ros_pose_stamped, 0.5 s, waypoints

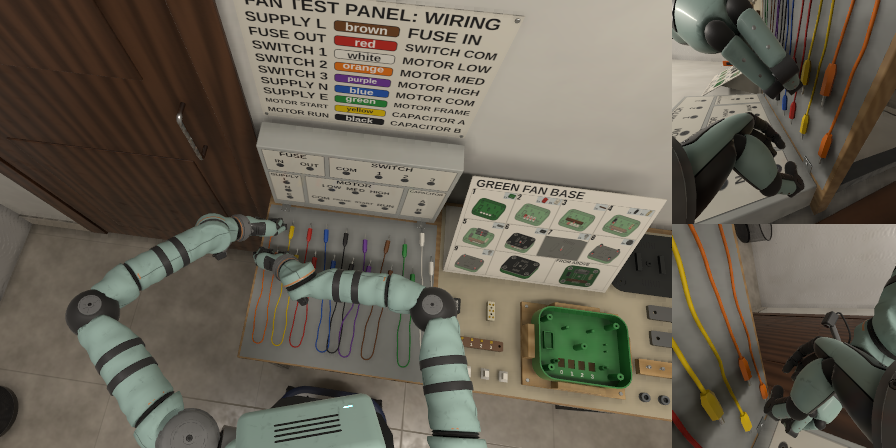R 536 199 58, 64 2 -76, -4 100 0, 12, tips 14 20 90, 15 54 90, 5 37 62. L 620 220 56, 64 0 -77, 1 100 0, 12, tips 14 -20 90, 15 -54 90, 5 -36 62. Base. Camera 223 -11 1146, 35 5 -93, 14 -99 0
right_pose: {position: {x: 0.5364, y: 0.1992, z: 0.0577}, orientation: {x: -0.019, y: 0.939, z: 0.005, w: 0.343}}
right_gripper: {position: 0.0124}
right_thumb: {thumb_x: 0.0140, thumb_y: 0.0205, thumb_z: 0.0901}
right_index: {index_x: 0.0149, index_y: 0.0545, index_z: 0.0904}
right_middle: {middle_x: 0.0054, middle_y: 0.0365, middle_z: 0.0616}
left_pose: {position: {x: 0.6200, y: 0.2195, z: 0.0557}, orientation: {x: 0.005, y: 0.940, z: 0.000, w: 0.341}}
left_gripper: {position: 0.0125}
left_thumb: {thumb_x: 0.0140, thumb_y: -0.0203, thumb_z: 0.0901}
left_index: {index_x: 0.0147, index_y: -0.0544, index_z: 0.0902}
left_middle: {middle_x: 0.0053, middle_y: -0.0364, middle_z: 0.0616}
base: {forward: 0.0000, left: 0.0000, turn_left: 0.000}

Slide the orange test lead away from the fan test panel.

right_pose: {position: {x: 0.5356, y: 0.1993, z: 0.0522}, orientation: {x: -0.018, y: 0.939, z: 0.006, w: 0.344}}
right_gripper: {position: 0.0101}
right_thumb: {thumb_x: 0.0141, thumb_y: 0.0229, thumb_z: 0.0905}
right_index: {index_x: 0.0143, index_y: 0.0549, index_z: 0.0914}
right_middle: {middle_x: 0.0054, middle_y: 0.0369, middle_z: 0.0625}
left_pose: {position: {x: 0.6175, y: 0.2206, z: 0.0500}, orientation: {x: 0.004, y: 0.940, z: 0.000, w: 0.341}}
left_gripper: {position: 0.0102}
left_thumb: {thumb_x: 0.0141, thumb_y: -0.0229, thumb_z: 0.0905}
left_index: {index_x: 0.0143, index_y: -0.0546, index_z: 0.0912}
left_middle: {middle_x: 0.0048, middle_y: -0.0366, middle_z: 0.0626}
base: {forward: 0.0000, left: 0.0001, turn_left: 0.000}
